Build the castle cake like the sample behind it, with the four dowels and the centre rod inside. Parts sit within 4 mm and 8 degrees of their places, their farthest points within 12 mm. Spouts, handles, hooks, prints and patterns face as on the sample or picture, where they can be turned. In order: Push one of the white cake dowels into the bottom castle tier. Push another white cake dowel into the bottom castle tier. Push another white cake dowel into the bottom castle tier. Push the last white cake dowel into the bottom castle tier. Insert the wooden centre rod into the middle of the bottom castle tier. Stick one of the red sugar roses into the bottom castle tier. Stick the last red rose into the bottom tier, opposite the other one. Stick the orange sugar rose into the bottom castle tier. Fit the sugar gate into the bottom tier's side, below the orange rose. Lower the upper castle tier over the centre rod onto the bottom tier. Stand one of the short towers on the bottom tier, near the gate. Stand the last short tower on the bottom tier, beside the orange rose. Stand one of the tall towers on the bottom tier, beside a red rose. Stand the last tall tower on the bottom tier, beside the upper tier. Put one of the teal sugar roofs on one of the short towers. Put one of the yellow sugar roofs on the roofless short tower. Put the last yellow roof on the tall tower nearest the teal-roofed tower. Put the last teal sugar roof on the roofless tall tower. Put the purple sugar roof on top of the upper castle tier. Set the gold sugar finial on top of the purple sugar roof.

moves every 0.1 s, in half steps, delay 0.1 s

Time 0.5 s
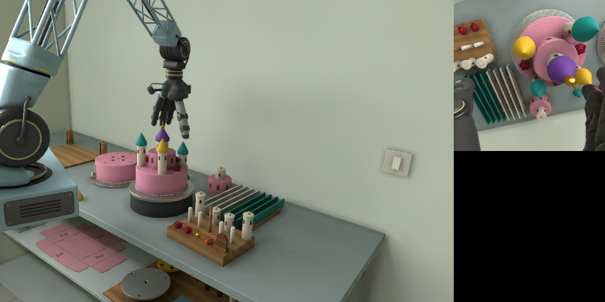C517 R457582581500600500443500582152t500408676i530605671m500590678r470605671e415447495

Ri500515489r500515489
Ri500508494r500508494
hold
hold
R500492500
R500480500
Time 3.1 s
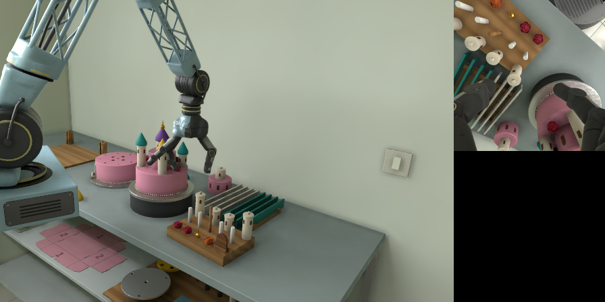C517 R476608542500600500400500505081t500440676i530625657m500544678r470625657e428448484

R505600487500496500500t500510500m500488500
R506590491500496498500t500509500m500488500
R503568493t500510500m500495500
R499546496t500511500m500495500
R500522498t500512500m500495500
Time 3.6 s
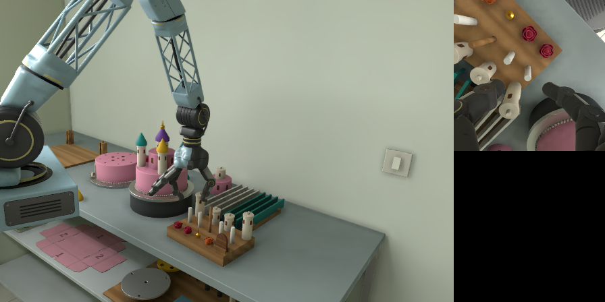C517 R477631540500600500400500501053t500453676i530625657m500529678r470625657e444460494

R500508500t500512500
R500500500t500512500
Rm500499500
Rt500506498i500498502m500491497r500498502
Rt500502500i500499500m500499500r500499500
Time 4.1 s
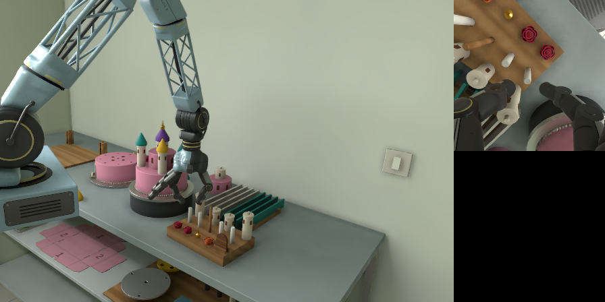C517 R477633540500600500400500501031t500469676i530625657m500523678r470625657e446462496

Rt500504500m500501501
Rt500505499i500499500m500496499r500499500
Rt500510497i500498501m500486495r500498501
Rt500502500i500505495m500500501r500505495
Rm500502501
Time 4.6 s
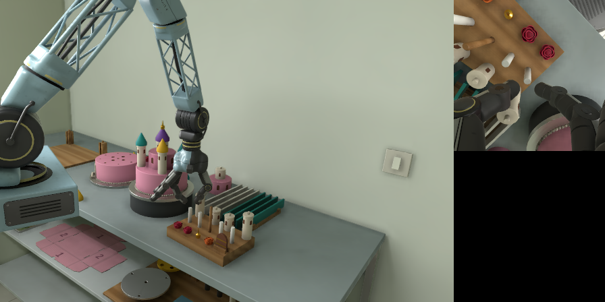C517 R477633540500600500400500501016t500476674i530617664m500515675r470617664e446461496

Rt500499502i500505496m500509503r500505496
Ri500505496r500505496
Ri500505496r500505496
Ri500505496r500505496
hold
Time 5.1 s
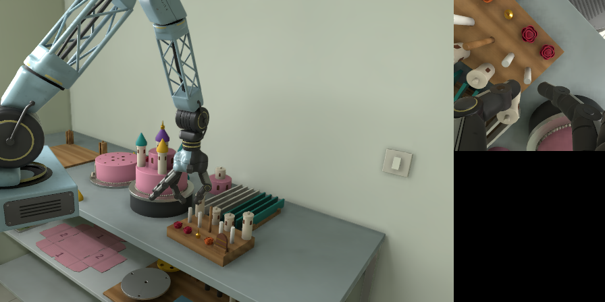C517 R477633540500600500400500501024t500475676i530623659m500523678r470623659e446461496

hold
R500504500
R502512500
R502524502
R500536502t500501500
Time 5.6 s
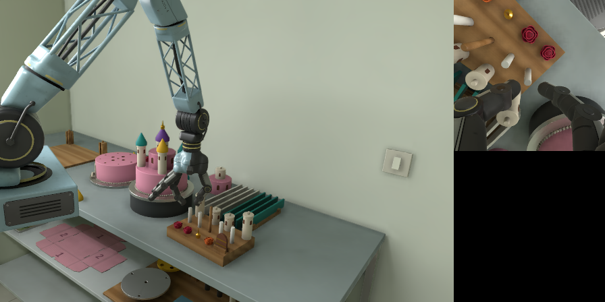C517 R478636540500600500400500502024t500475676i530625657m500523678r470625657e447463497

R500536502m500499500
R500526500502500500500t500504499i500498501m500494499r500498501
R500514498t500502500i500500499m500499500r500500499
R500504498t500503499i500500499m500497499r500500499e499502506
Rt500501500i500502499m500501500r500502499e497500505
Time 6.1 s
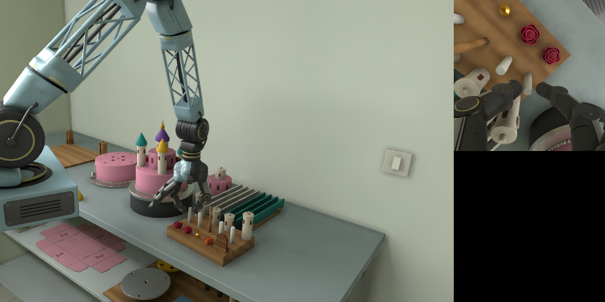C517 R478642540500600500400500501019t500478676i530623658m500520678r470623658e450467500

Rt500500501
Rt500503501m500498501
Rt500504500m500497501
Rt500506500m500496501
Rt500506500m500495500
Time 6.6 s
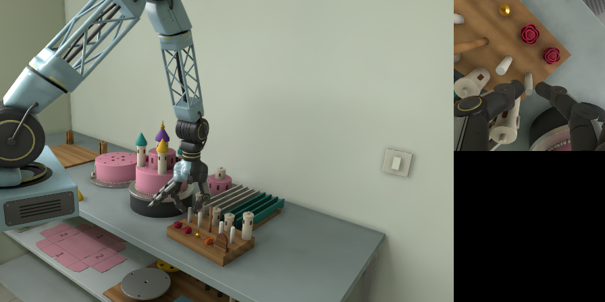C517 R478642540500600501400500501015t500480676i530625657m500518678r470625657e450467501

Rt500505500m500494500
Rt500501499m500497499
Rt500509496i500498502m500485494r500498502
Rt500517492i500494505m500474487r500494505
Rt500522489i500491508m500468482r500491508
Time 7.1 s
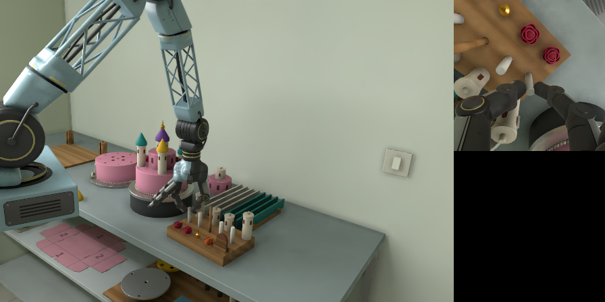C517 R478642540500600501400500501008t500484676i530624658m500515678r470624658e450467501

Ri500491507r500491507
Ri500492506m500468483r500492506
Ri500492506r500492506
Ri500492505r500492505
Ri500492505r500492505
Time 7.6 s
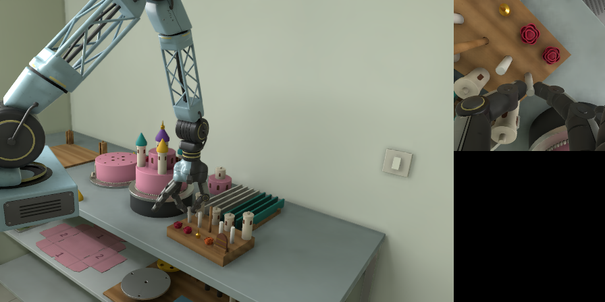C517 R478642540500600501400500501006t500485675i530610669m500514678r470610669e450467501

hold
R500492500i500494503r500494503
R500478500i500494503r500494503
R500460498
R502442498i500495503r500495503
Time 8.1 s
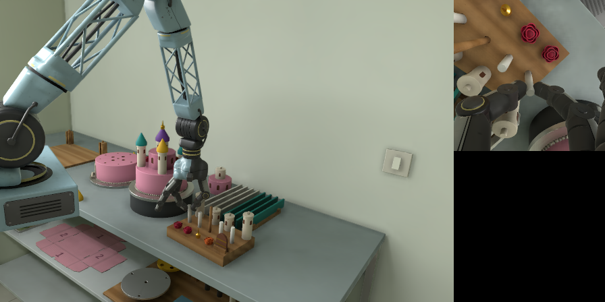C517 R478639540500600501400500501006t500485675i530601673m500514678r470601673e449465499

R490432502i500495502r500495502
R473428510
R452428516
R436428524i500498500r500498500
R423430531500500502500
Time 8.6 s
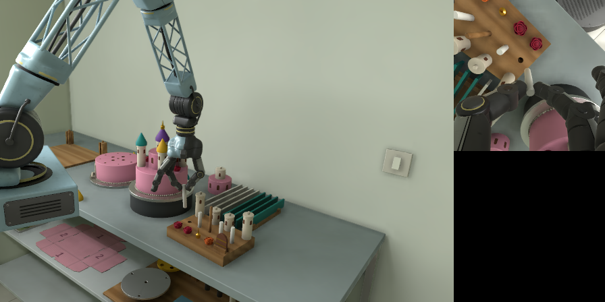C517 R470620543500600501400500501006t500485675i530595676m500514678r470595676e437454491

R420434535
R420438539498502502500
R419440542
R420442545501502504500
R418446550
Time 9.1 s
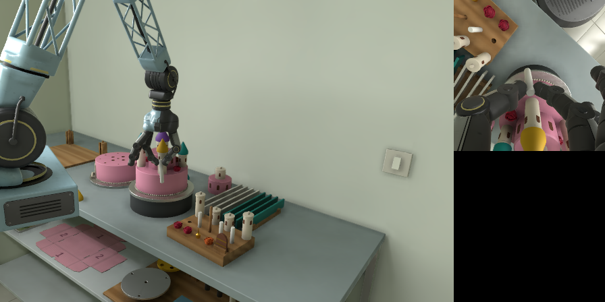C517 R449603553500600501400500502006t500485675i530594676m500514678r470594676e417445486

R420452556
R421458562500502502500
R420464566501502504500
R423470569501502504500e481502525
R426480577
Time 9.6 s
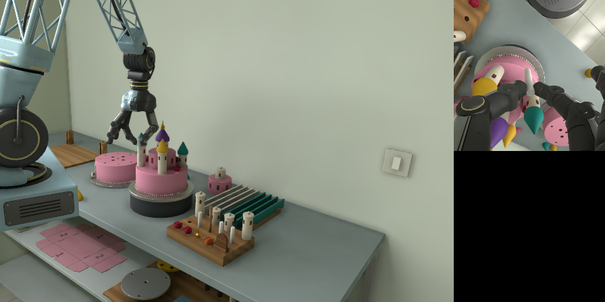C517 R427591568498600501400498504006t500485675i530594676m500514678r470594676e406442486

R427488583500502502500
R434494585
R439500588503502504500
R442508592503502504500
R448514595
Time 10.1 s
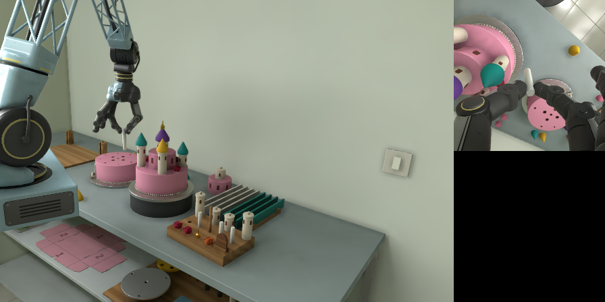C517 R408589591497600501400496506006t500485675i530594676m500514678r470594676e406445499

R455520597502502502500
R459524598502502502500
R463530598502502502500
R470534598502502502500
R473538598
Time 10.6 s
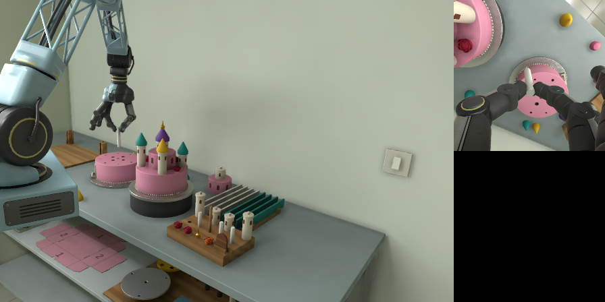C517 R396595618495600501400495508006t500485675i530594676m500514678r470594676e409457521

R480540598502502502500e494560581
R484544597
R488546597
R493550591504500501500
R494550581
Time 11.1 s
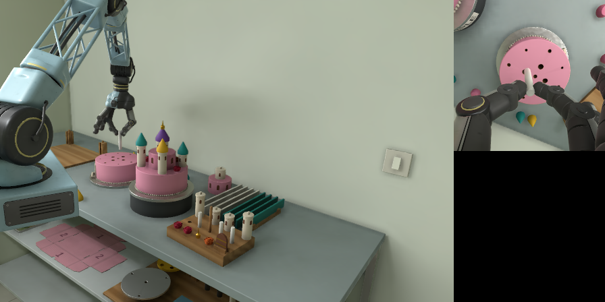C517 R391608647494600501401494509006t500485675i530594676m500514678r470594676e408479547

R498544558
R499532533
R502518512
R504506501
hold
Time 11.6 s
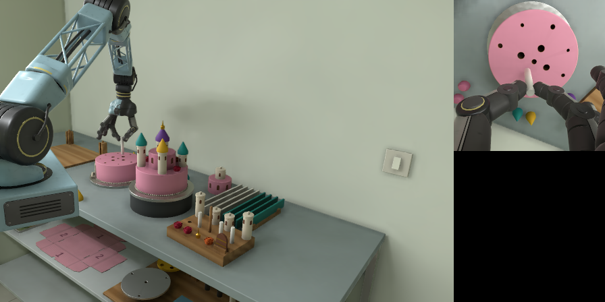C517 R390616655494600503401494509006t500485675i530594676m500514678r470594676e408487555

hold
hold
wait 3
R500498498500502500500
hold
hold
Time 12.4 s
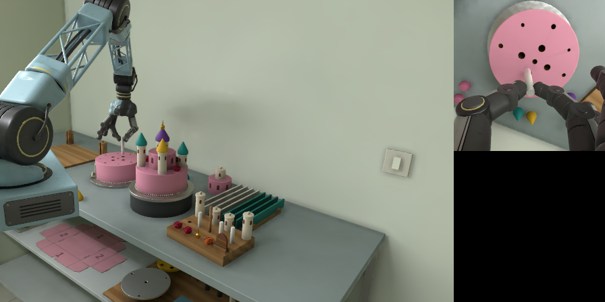C517 R390616655494600503401494510006t500485675i530594676m500514678r470594676e408487554

hold
R502490500
R500482502
R499492515498500500500
R499508525498500502500
R498518521
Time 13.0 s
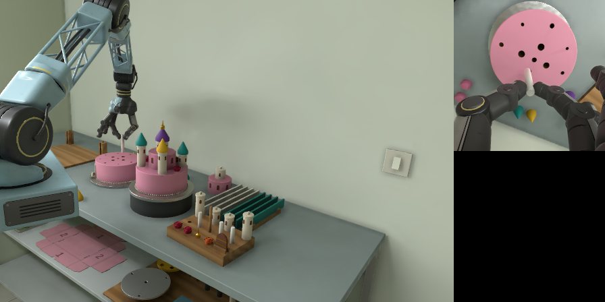C517 R390614656494600503401494510006t500485675i530594676m500514678r470594676e408487555

R500516508
R500508498500498500500
hold
R500500500500500500500
hold
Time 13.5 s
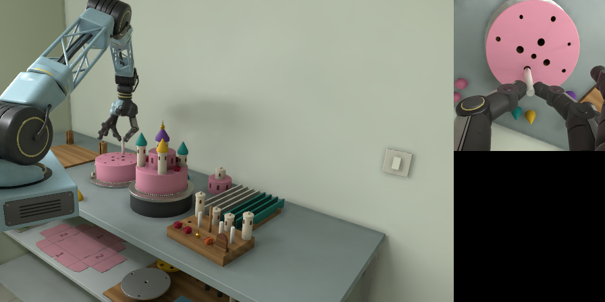C517 R390617659493600502401493509006t500485675i530594676m500514678r470594676e408491557

hold
R500504500
R500510502
R500512500
R500512500
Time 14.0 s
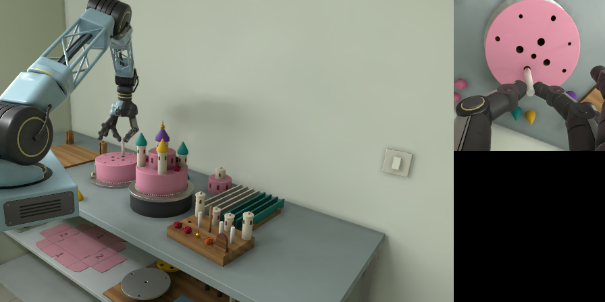C517 R390618659493600502401493509006t500485675i530594676m500514678r470594676e408492558

R500512498
R500512500
R500508500
hold
hold
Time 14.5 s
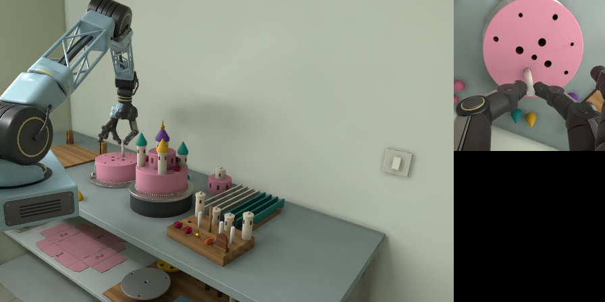C517 R390621659493600502401493509006t500485675i530594676m500514678r470594676e408493559

R500514498
R500526498
R500536500
R500542500
R502546498
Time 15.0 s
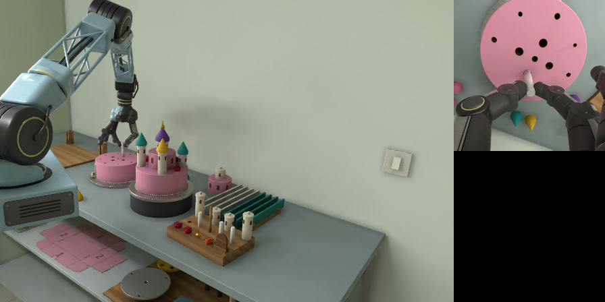C517 R390626659493600502401493510006t500486675i530594676m500515678r470594676e408496560

R502544498
R500540498
R500536500
R500526498
hold
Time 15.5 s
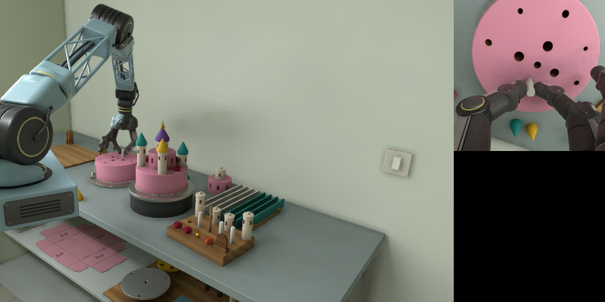C517 R390633659493600502401493510006t500485675i530594676m500515678r470594676e409499562

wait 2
R500504500t500510496m500483493
R500502500t500500499m500499500
Rt500499500m500501500
hold
Rt500499500
Ri500502499m500501500r500502499
Rt500497500i500504498m500502500r500504498
Rt500497500m500503500
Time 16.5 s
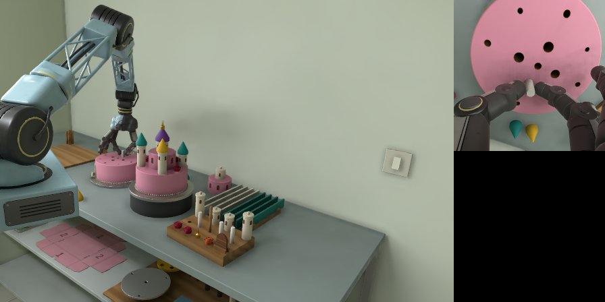C517 R390634659493600502401493510011t500483675i530595676m500517678r470595676e409500563

Rt500497500m500502500
R500498498i500510495m500501500r500510495
R500492498i500514493r500514493
R500484500t500499501i500520488r500520488
R502474500i500514491r500514491
R502468500i500512491r500512491
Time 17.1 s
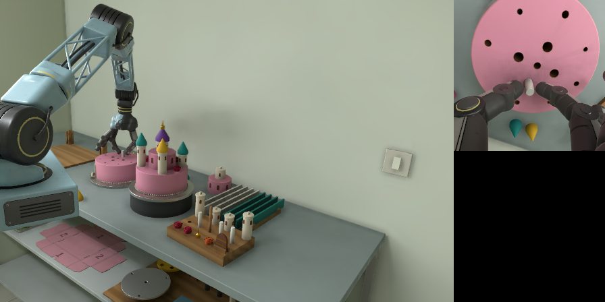C517 R390632659493600502401493509017t500479675i530610668m500519678r470610668e409499562

R500472498i500508494r500508494
R500480498t500502500i500506495m500498500r500507495
R504488499498500492500t500505500m500495500
R508490500497500486500t500505500i500501499m500495500
R504494499498500488500t500505500m500495500
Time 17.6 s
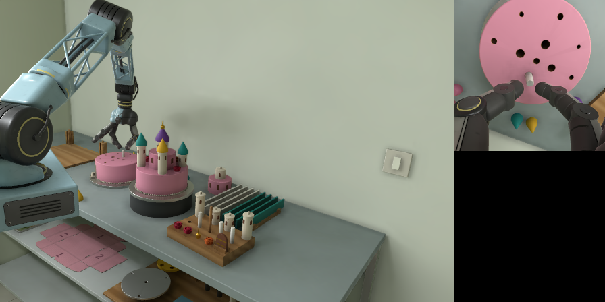C517 R391626659495600502401495509014t500480676i530624658m500518678r470624657e407495560

R502498500t500505498i500499501m500492497r500499500
Rt500501500i500501500m500499500r500501499
Rt500503499i500499501m500495498
Rt500509497i500495504m500488495r500501499
Rt500502501i500499500m500499501r500504497
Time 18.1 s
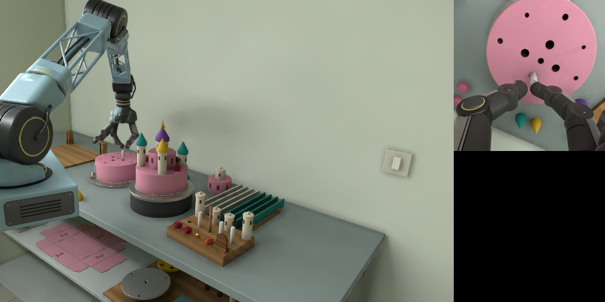C517 R391625659500600500400500510001t500486675i530624658m500510677r470622660e404495561

Rt500503501i500503497m500500502
Rt500503501m500499502
Rt500504498i500506495m500495498r500501499
Rt500512494i500501499m500482491r500495504
R500506500t500508497i500492507m500488495r500493506
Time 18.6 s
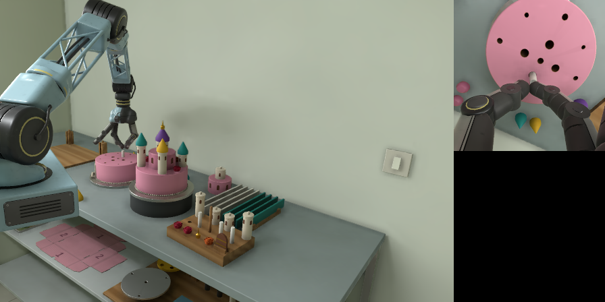C517 R391625659500600500400500509000t500489676i530622660m500508678r470624657e404495561

R500516500t500503499i500491507m500496499r500492506
R500526500t500502499i500492506m500497499r500492506
R502530500t500502499i500496503r500492506
R502538498t500502499m500498499r500493505
R502544498
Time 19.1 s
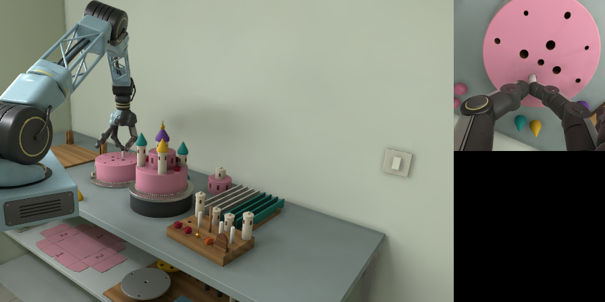C517 R391629659500600501400500509000t500488676i530613667m500507677r470614666e404497562

R500542500i500500499r500498501
R500532498t500502499i500501499
R502522498i500500499m500499500r500501499
Rt500504498i500499500m500494498r500502499
Rt500501499i500494504m500499500r500497502
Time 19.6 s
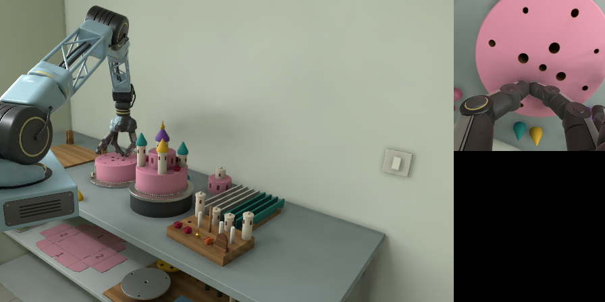C517 R391636659500600501400500509000t500489675i530612667m500508676r470609668e404500564

Ri500497502r500498501
R500510498t500500499r500498501
R500500498t500497500i500504497m500503501r500504497
R502484498t500495501i500512492m500506502r500512492
R502460489t500490501i500516489m500512502r500516488
